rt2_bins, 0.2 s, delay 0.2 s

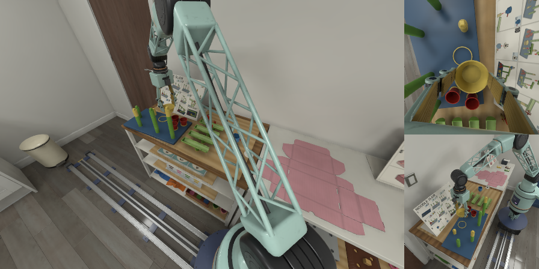R 954 121 146, -2 -1 -100, 49 -87 0, 88. Base. Head -20 43. Camera 58 182 666, 69 -25 -68, -34 -94 0

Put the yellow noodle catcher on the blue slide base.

0 139 139 113 128 128 128 131 128 128 128 128 128
